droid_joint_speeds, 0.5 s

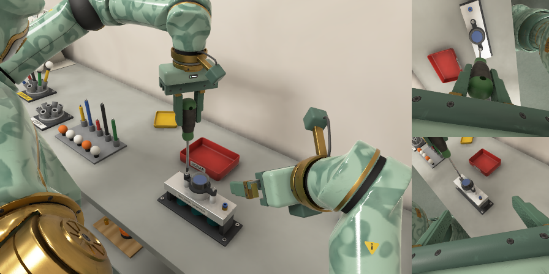R joints 39 66 1 124 -102 100 -51, 418 -259 270, 29 69 -66, 92 -39 0, 110. L joints 124 7 -91 88 -103 114 -65, 430 -27 281, 0 0 -100, -95 31 0, 32. Torso joints 298. Base. Camera 80 -455 614, 57 60 -57, 75 -66 5

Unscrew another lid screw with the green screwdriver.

[0.00, 0.00, 0.00, 0.00, 0.00, 0.00, 0.00, 0.00, 0.09, 0.00, -0.11, 0.00, 0.15, -0.11, -2.01, 1.00, 0.000, 0.000, 0.000, 0.000]
